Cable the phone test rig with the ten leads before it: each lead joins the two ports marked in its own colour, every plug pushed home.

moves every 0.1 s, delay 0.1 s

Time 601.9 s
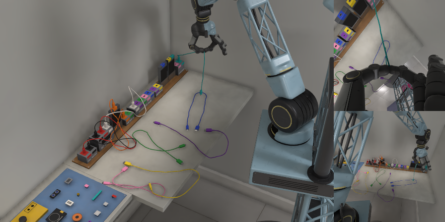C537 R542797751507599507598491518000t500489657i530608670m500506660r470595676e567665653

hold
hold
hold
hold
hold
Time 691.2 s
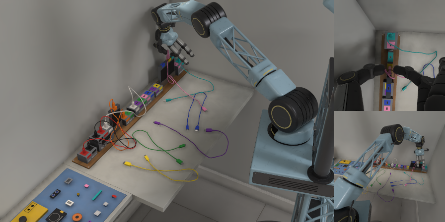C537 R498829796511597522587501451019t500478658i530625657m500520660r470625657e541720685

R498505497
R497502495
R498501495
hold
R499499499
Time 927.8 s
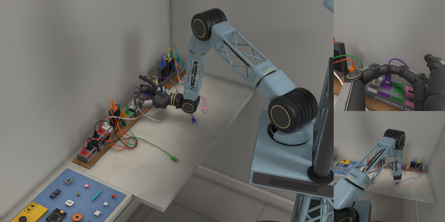C537 R459842725404503526526490596000t500489659i530599674m500507661r470599674e542726688

R497504501
R497504501t500522483i500498501m500467472r500498501
R497503501
R497503501i500498501m500466471r500498501
R498503500
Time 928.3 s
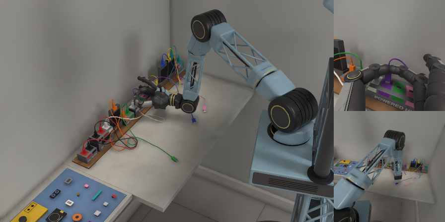C537 R457844726404503526526490596000t500489659i530597675m500507661r470597675e542728688

R500503500
hold
hold
Ri500499501r500498501
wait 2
R502502500
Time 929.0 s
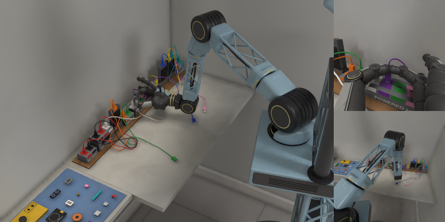C537 R457845726403503526526490596000t500489659i530595676m500507662r470595676e542729688

R503502500
R504502500
R505502500
R506502500
R506503501m500467473
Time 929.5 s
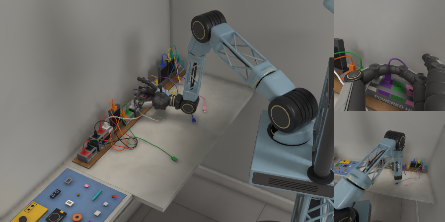C537 R458845725403503526526490596000t500489659i530595676m500507662r470595676e542729689

R505505501t500520486i500501499m500470476r500501499
R503507500i500502499r500503499
R502508500
R502509500t500520485i500502499m500469475r500503499
R502510500t500521484m500468474
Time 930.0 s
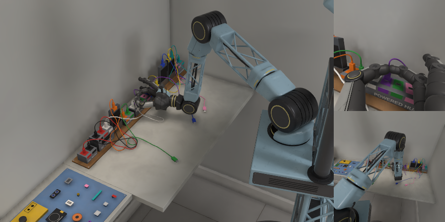C537 R459846726403502526526490596000t500489660i530597675m500507662r470598675e542730689

R502510500
R502508499m500467472r500499500
Rt500522483i500499500m500466472
hold
Rt500523482i500499501m500465470r500499500
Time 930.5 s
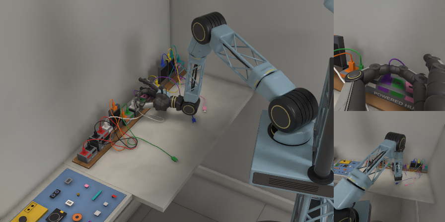C537 R459847726403502526526490596000t500490660i530597675m500507662r470597675e542731690

hold
hold
Ri500498501r500499501
hold
hold
R503510500
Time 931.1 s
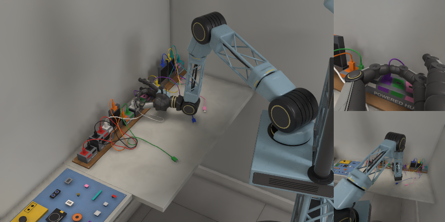C537 R459847726403502526526490596000t500490660i530595676m500508662r470595676e542731690

R504511499
hold
hold
R503508500
R503506500
R503503500
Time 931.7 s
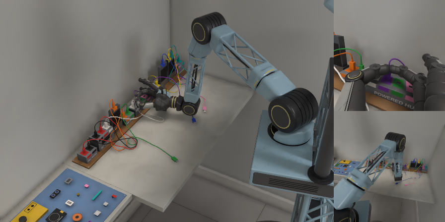C537 R459847726403502526526490596000t500490660i530595676m500508662r470595676e542731690

R502501500
R502500500
R502499500
hold
hold
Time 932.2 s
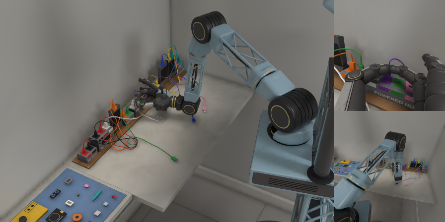C537 R459847726404503526526490596000t500490660i530595676m500507662r470595676e542730689

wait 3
R501499500t500520484i500502499m500468473r500503499
Rt500509491i500514492m500483485r500514492
R504499499t500496496i500522487m500502495r500523486
R509498497t500491498i500521486m500510498r500520487
R517497495t500491500i500516489m500511499r500517488
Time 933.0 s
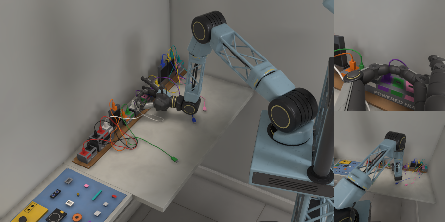C537 R460846725404503526526490596000t500486657i530614665m500510659r470615665e543730690

R522496494t500493500i500510492r500510492e505493501
R526495493t500497500i500506495m500503500e506492501
R529494491
R534489491m500499500
R535484490t500501500
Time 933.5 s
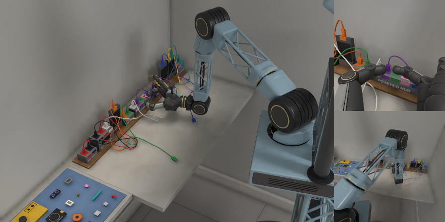C537 R475843721404504527526490596015t500480657i530624657m500518660r470625657e547724691

R534478490
R531476491
R525477493
R517482495
R508490497
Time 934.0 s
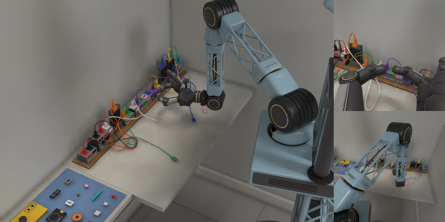C537 R489832717404504527526490596013t500481657i530625657m500517660r470625657e554713690

hold
hold
hold
R501500500
hold
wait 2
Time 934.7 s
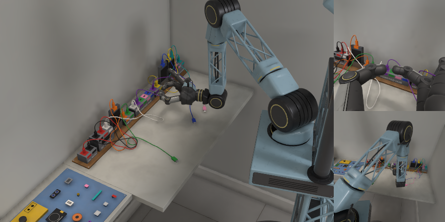C537 R490831717404503526526490596013t500481657i530625657m500517660r470625657e555712690

R508495496499501497500t500499500
R516491492497502493500e503475487
R521492490492505487500e504459477
R521497490488508481500e505448467
R521500491486510477500e505443459
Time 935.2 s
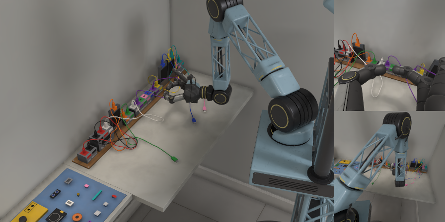C537 R498829714408522531531495595014t500480657i530625657m500517660r470625657e557698682

R521502492484512476500e504444454
R519504493483514477500
R517505493484516478500
R516506494484516478500
R515507494484517479500
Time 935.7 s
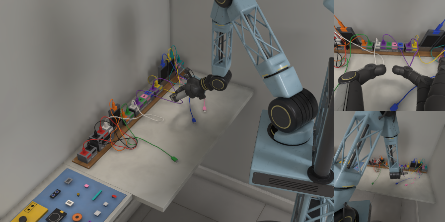C537 R508832710433564538554505584014t500480657i530625657m500517660r470625657e559674660

R515508495483519479500e498477463
R514509495483520480500e495484469
R513509496484520480500
R514511496484521481500
R514513497483522481500
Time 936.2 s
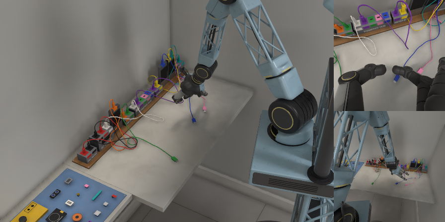C537 R517838708473591532581504558014t500480657i530625657m500517660r470625657e559667648

R513516497483522481500
R514518497482522481500
R514524497483522482500
R515531498484521483500e480535530
R511531498488515488500
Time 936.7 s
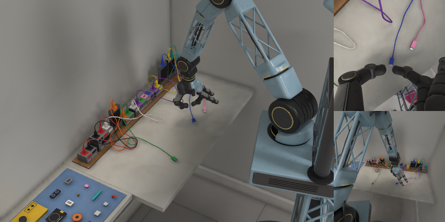C537 R526849705512599506596487523014t500480657i530625657m500517660r470625657e552677658

R507525499494507494500
R503515499
hold
hold
hold
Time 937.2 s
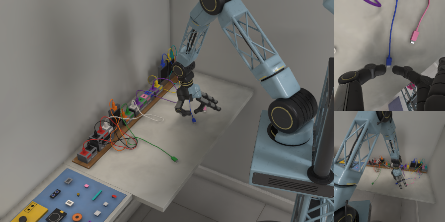C537 R528856705517598500597483518014t500480657i530625657m500517660r470625657e548684662

hold
hold
hold
R500504503
R501508507
R501511509500501500500
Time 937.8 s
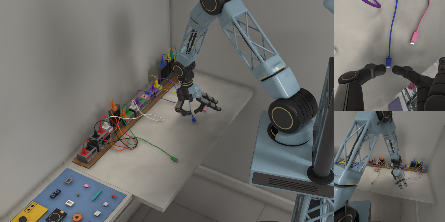C537 R528858706517599500597483518014t500480657i530625657m500517660r470625657e548685664

R501511509
R501510507
R501510506500500500500
R501510504
R500509502
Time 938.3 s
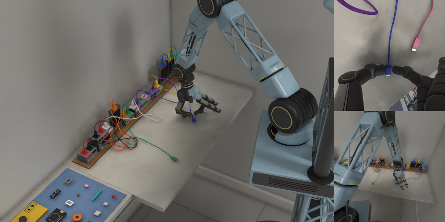C537 R529864709517598499597483517014t500480657i530625657m500517660r470625657e546691668

R500507500
R500506500
R500506500
R500505500
R500503500
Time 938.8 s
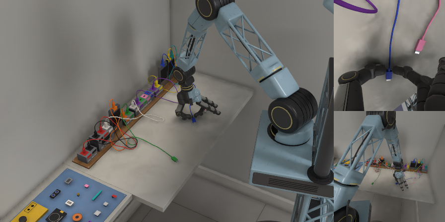C537 R529867710517598500597483517014t500480657i530625657m500517660r470625657e545693669

R500503500t500500501
hold
R501502500t500499502
hold
hold
Rt500498503
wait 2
R501502500
Rt500500502m500499500
R501502500t500504501m500496500
hold
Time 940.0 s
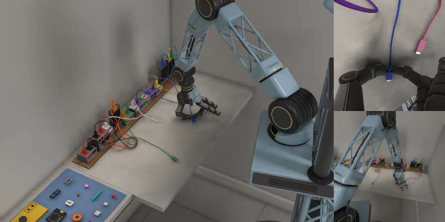C537 R528867710517599500597484517012t500482657i530625657m500517660r470625657e545693669

Rt500504500m500495500
Rt500503501m500495501
Rt500503501m500495500
Rt500503501m500495500
Rt500503501
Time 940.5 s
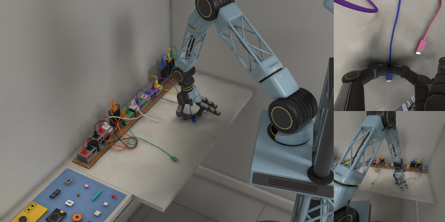C537 R529867710517599500597483517000t500487657i530625657m500510660r470625657e545693669

Rt500502499i500499501m500494497r500499500
Rt500509494i500494505m500482488r500497503
Rt500517488i500493506m500471478r500493506
Rt500520486i500492506m500468474r500492506
Ri500492506r500492506
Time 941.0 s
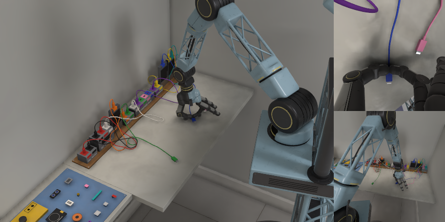C537 R529867710517599500597483517000t500488657i530619662m500508660r470620661e545693669

R501499500t500520486i500492506r500492506
R501496500i500492505r500492505
R501492500i500492505m500469476r500492505
R500489499t500517489i500492505m500473480r500492505e506492499
R500487499t500514492i500492505m500478485r500492505
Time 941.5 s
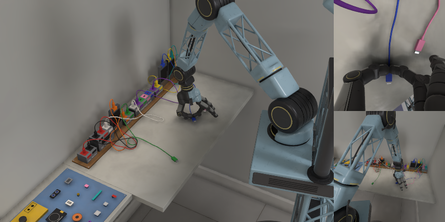C537 R529865710517599500597483517000t500489658i530607670m500508660r470607670e546691668

R500484500t500511494i500492505m500482489r500492505
R500481500i500491504r500491504
R500479500i500495502r500495502
R500480500
R500483500i500498501r500498501
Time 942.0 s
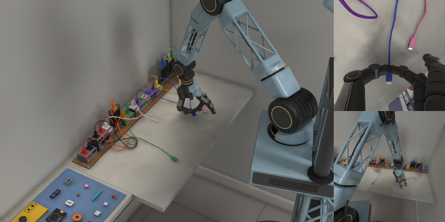C537 R529856710517599500597483517000t500489658i530595676m500508661r470596676e550684664

R500490500
hold
hold
hold
hold
